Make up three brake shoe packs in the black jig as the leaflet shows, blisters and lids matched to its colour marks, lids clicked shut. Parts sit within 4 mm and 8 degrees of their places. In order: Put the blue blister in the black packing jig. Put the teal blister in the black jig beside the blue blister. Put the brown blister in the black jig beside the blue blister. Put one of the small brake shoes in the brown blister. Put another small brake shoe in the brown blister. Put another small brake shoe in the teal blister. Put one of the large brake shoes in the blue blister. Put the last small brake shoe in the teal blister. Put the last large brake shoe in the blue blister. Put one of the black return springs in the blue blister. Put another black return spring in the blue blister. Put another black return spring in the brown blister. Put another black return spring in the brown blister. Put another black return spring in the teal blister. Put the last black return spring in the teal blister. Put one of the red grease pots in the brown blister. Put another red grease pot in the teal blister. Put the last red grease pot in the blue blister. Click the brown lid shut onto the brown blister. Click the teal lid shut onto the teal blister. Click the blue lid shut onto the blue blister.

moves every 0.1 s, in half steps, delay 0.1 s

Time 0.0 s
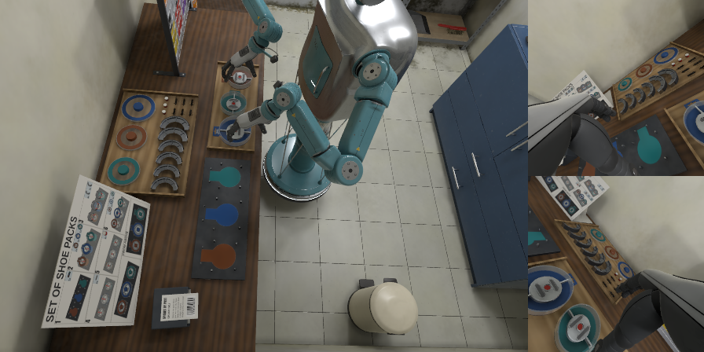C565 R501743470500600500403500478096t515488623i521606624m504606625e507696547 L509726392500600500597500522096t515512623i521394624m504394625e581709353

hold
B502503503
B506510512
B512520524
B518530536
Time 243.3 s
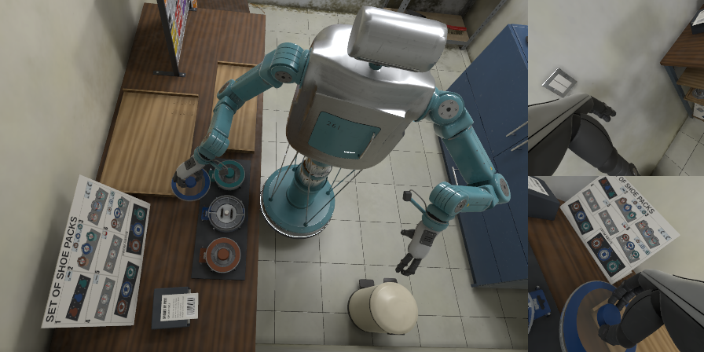C565 R461766362498600500406498465033t515522624i524570625m506570625e495740441 L626726295500600500529500596096t515512623i521394624m504394625e696709339

R595510433500488500500
R594510435500490500500
R585510440499490498500e529516444
R564508455499492498500e521510458
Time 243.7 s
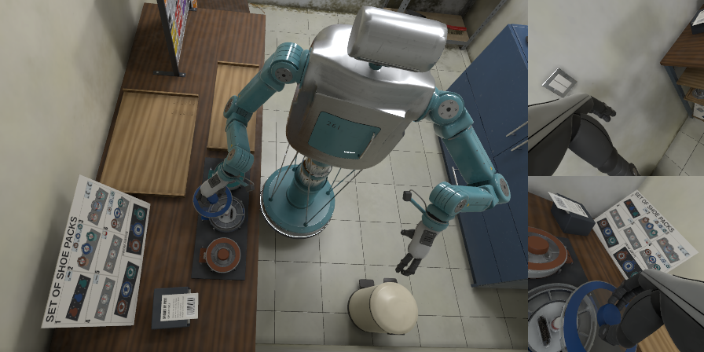C565 R482768348498600500410498457033t515522624i524570625m506570625e502746428 L626726295500600500529500596096t515512623i521394624m504394625e696709339

R539504472e515506473
R520502487499498498500
Rt501513498i498493499m500493498
hold
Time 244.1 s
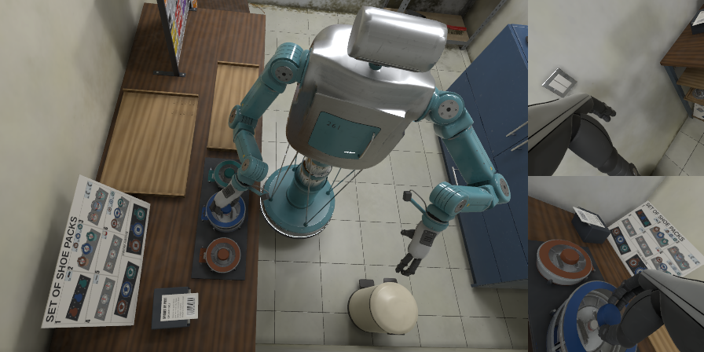C565 R492769341498600499411498454033t515522624i524570625m506570625e505747421 L626726295500600500529500596096t515512623i521394624m504394625e696709339

hold
R500514500t501514497i499493498
R500528500
R500534500498500501500
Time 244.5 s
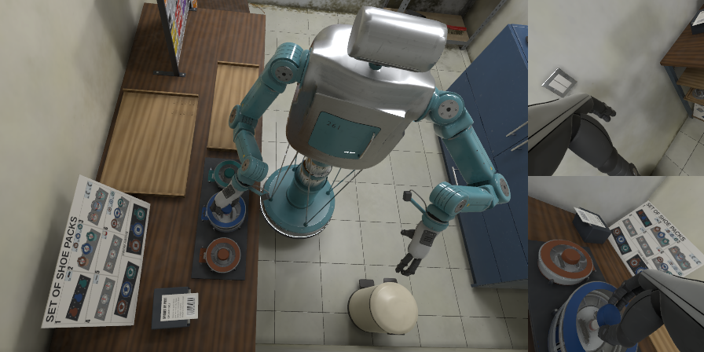C565 R492771341499600499411498454034t515521625i523570625m506570625e506748422 L626726295500600500529500596096t515512623i521394624m504394625e696709339

R502534499
R502530499
R500524500
R500518500
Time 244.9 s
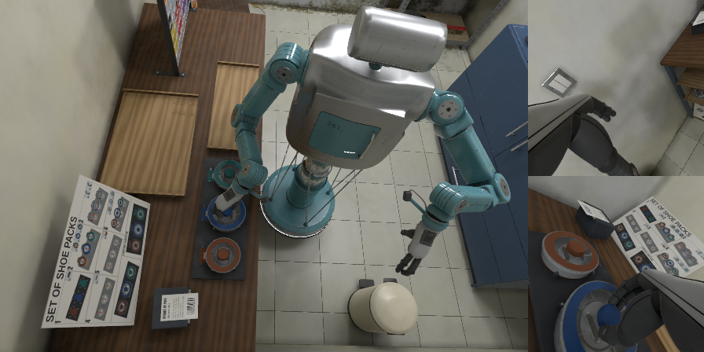C565 R492777341498600498411498454034t515521624i523570625m506570625e507748424 L626726295500600500529500596096t515512623i521394624m504394625e696709339

R501516502
R501522502t502516497m500492498
R500524500t502518496i499492498m500491497
R500524503t502521495i499491498
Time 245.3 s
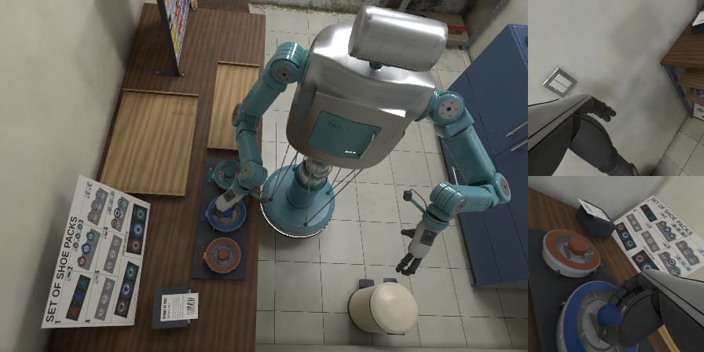C565 R492779341498600497411497454034t515521624i523570625m506570625e508749424 L626726295500600500529500596096t515512623i521394624m504394625e696709339

hold
hold
R500514503
R500504503t501515497i499493499m500493498
R500502503t500505499i500498499m500497499
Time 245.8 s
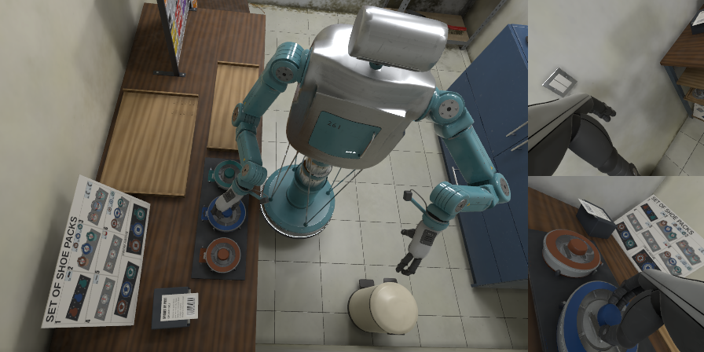C565 R492779341499600498411498454033t515522624i524570625m506570625e508749424 L626726295500600500529500596096t515512623i521394624m504394625e696709339

Rt500499500i500501500m500501500
Rt500498500i500501500
R500502500t499498500i500501500m500502500
Rt499497500i500502500m500502500
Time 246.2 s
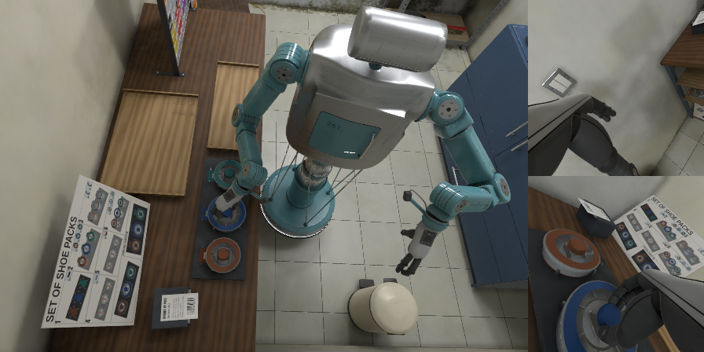C565 R492779341498600498411497454037t515520624i524571625m507572625e508749425 L626726295500600500529500596096t515512623i521394624m504394625e696709339

Rt499494500i499506500m500506500
Rt500493500i500506500
Rt500493500
Rt500493501i500502500
Re490496503
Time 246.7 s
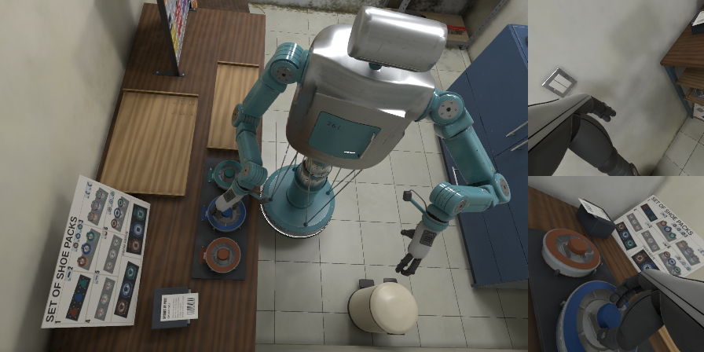C565 R492779341498600498411498454046t515516624i524577625m507578625e508749424 L626726295500600500529500596096t515512623i521394624m504394625e696709339

Re463482501
Re438468498
R500502500e427458494
Re429454490
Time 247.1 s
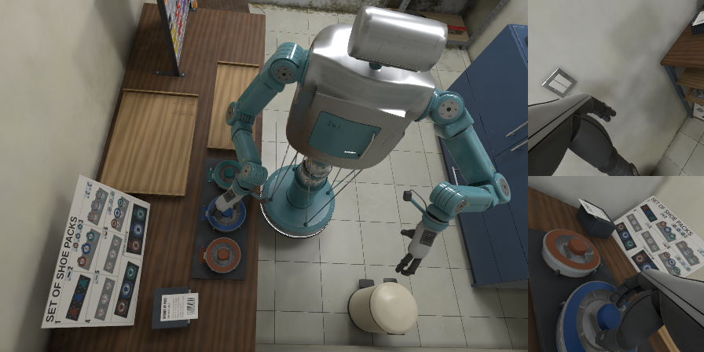C565 R492779341498600498411497454050t515513625i524578625m507578625e496743424 L626726295500600500529500596096t515512623i521394624m504394625e696709339

Re434452488
Rt501498500e441452483
Re447450481
Re453450479
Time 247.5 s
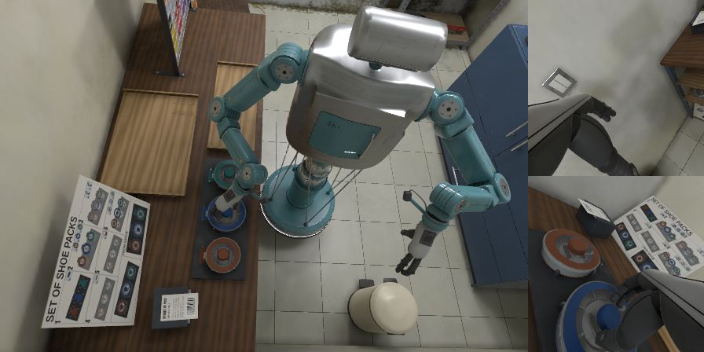C565 R492779341498600498411497454050t515513625i524578625m507578625e486735421 L626726295500600500529500596096t515512623i521394624m504394625e696709339

Rt501499500e457450478
Re463450476
Re467452475
Re472454474
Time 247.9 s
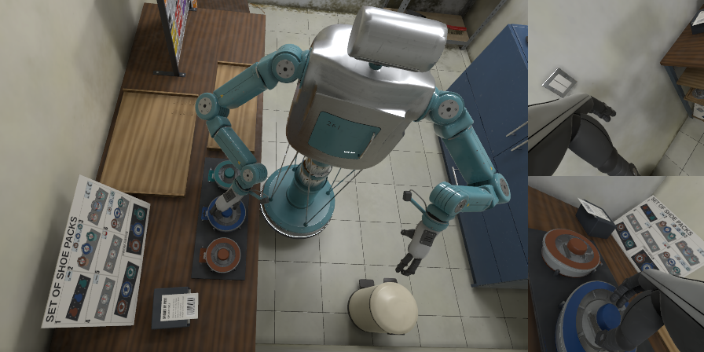C565 R492779341498600498411497454050t515513624i524578625m507578625e477724416 L626726295500600500529500596096t515512623i521394624m504394625e696709339

Re476454473
Rt500499500e480454472
Rt501500500e483456472
Rt500501500e486458473
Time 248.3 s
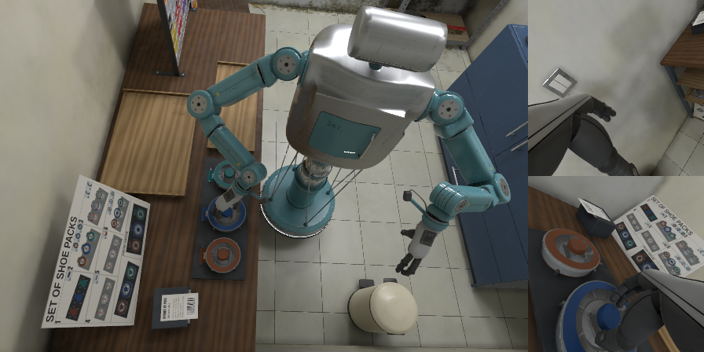C565 R492779341498600498411497454050t515513624i524578625m507578625e472714410 L626726295500600500529500596096t515512623i521394624m504394625e696709339

R500502500e489458470
Re491456469
Re495458468
Re497456467
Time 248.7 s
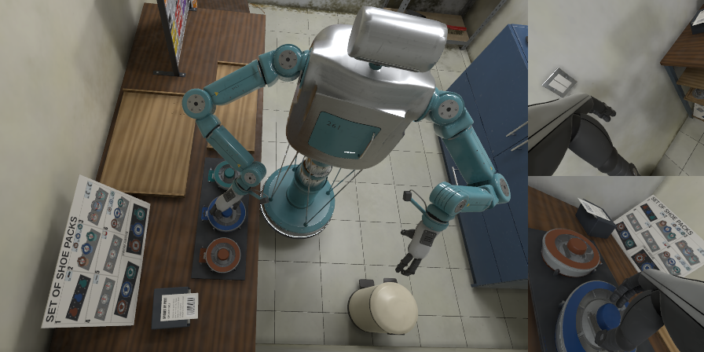C565 R492779341498600498411498454050t516513624i524578625m507578625e469705404 L626726295500600500529500596096t515512623i521394624m504394625e696709339

Re500456464
Rt499501500e503454462
Rt499499500i500503500m500503500e506456462
R500490500t499493500i500508500m500508500
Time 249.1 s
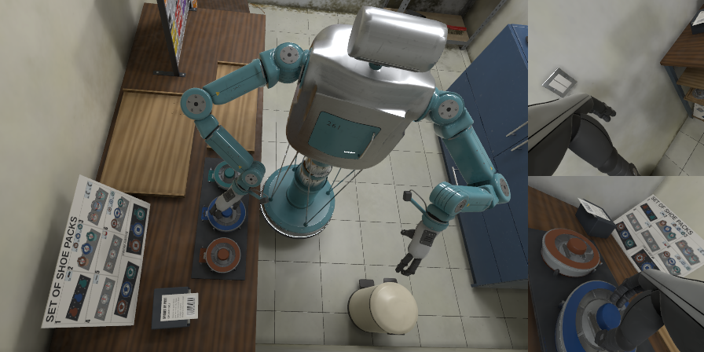C565 R492779341498600498411498454050t516514624i524578625m507578625e469695397 L626726295500600500529500596096t515512623i521394624m504394625e696709339

R500476500t499485500i500513500m500513500
R504448499t500482500i500515500m500516500
R510422497t500483499i500514500m500518500
R532412498t500487498i500514499m500516500
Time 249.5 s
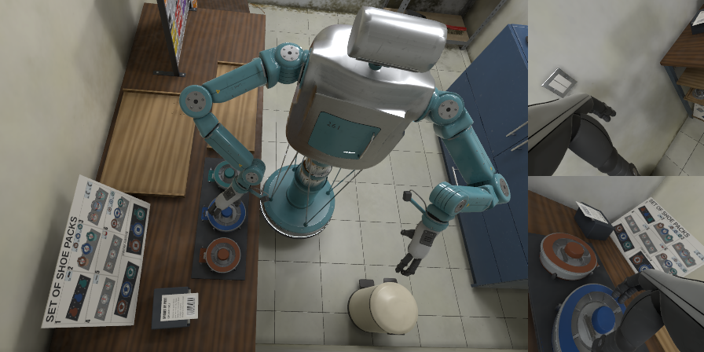C565 R493771341498600498411498454080t515498625i524593626m507593625e468687397 L626726295500600500529500596096t515512623i521394624m504394625e696709339

R556412497i500510499e509466475
R573418496e520458451
R579422496e530458441
R577428498e535468441
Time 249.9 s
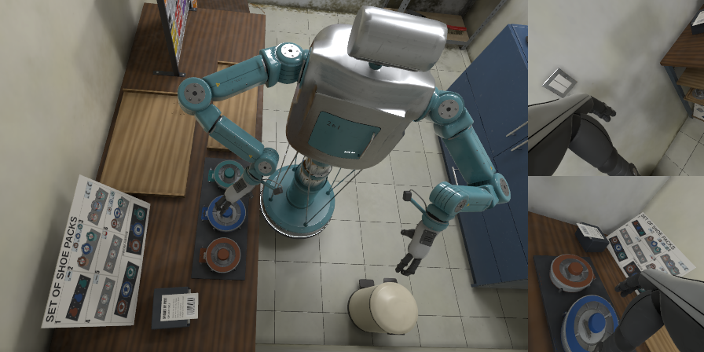C565 R503754341498600498411497454096t515488623i524605624m507606625e470681392 L626726295500600500529500596096t515512623i521394624m504394625e696709339

R572432497e535472447
R554448498e527484460
R536468497e520498474
R519484498
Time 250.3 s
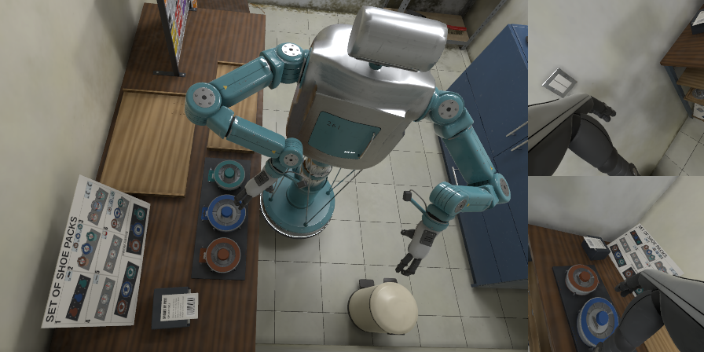C565 R518740340498600498411497454096t515488623i524605624m507606625e477676380 L626726295500600500529500596096t515512623i521394624m504394625e696709339

hold
hold
hold
hold
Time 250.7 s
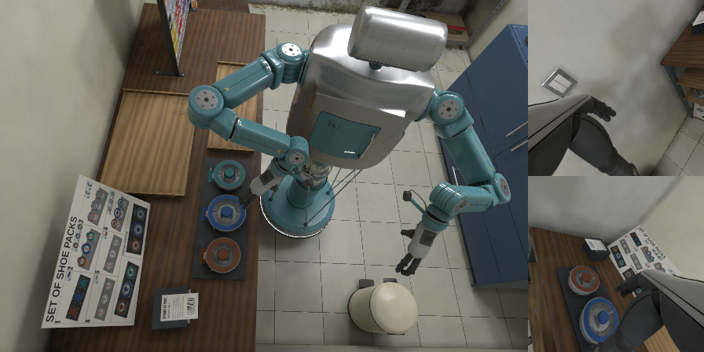C565 R520738340498600498411497454096t515488623i524605624m507606625e478676379 L626726295500600500529500596096t515512623i521394624m504394625e696709339

hold
hold
hold
hold
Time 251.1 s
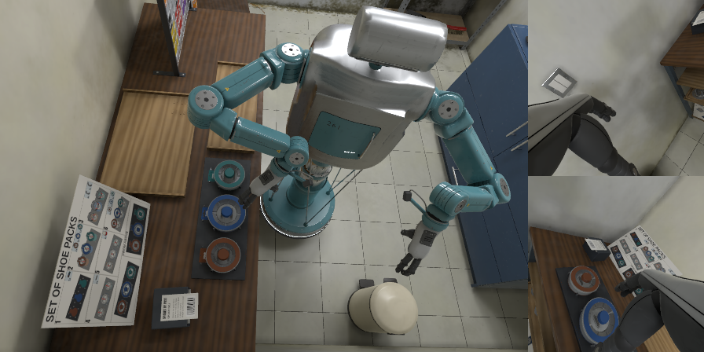C565 R520738340498600498411497454096t515488623i524605624m507606625e478676379 L626726295500600500529500596096t515512623i521394624m504394625e696709339

hold
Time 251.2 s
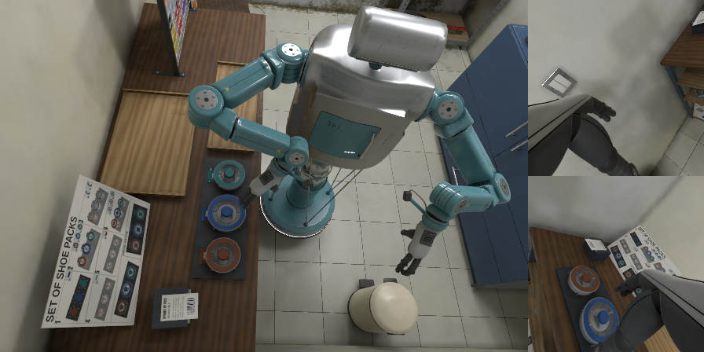C565 R520738340498600498411497454096t515488623i524605624m507606625e478676379 L626726295500600500529500596096t515512623i521394624m504394625e696709339

hold
hold
hold
hold
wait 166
done
